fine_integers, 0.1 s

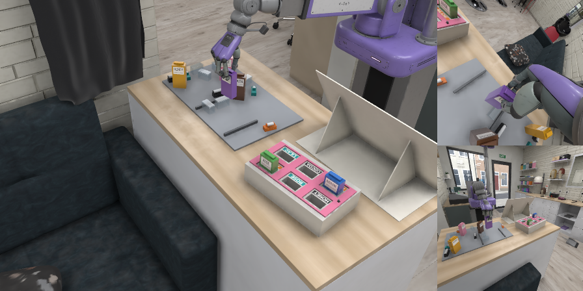R 665 -84 1056, -13 -6 -99, 97 19 -13, 21, tips 15 29 122, 24 64 123, 6 64 123, -8 28 65, -17 31 57. Base. Camera 1453 959 1869, -44 -61 -65, -82 58 1
66518,-8447,105560,-19534,-23754,1917,2050,1510,2856,12174,2354,6413,12284,607,6399,12278,-771,2844,6460,-1700,3072,5698,0,0,0

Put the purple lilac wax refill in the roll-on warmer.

67076,-2600,105830,-19671,-23723,1909,580,1626,4355,11676,2247,5584,12093,542,5580,11976,-795,2864,6394,-1618,3076,5801,20,-20,5
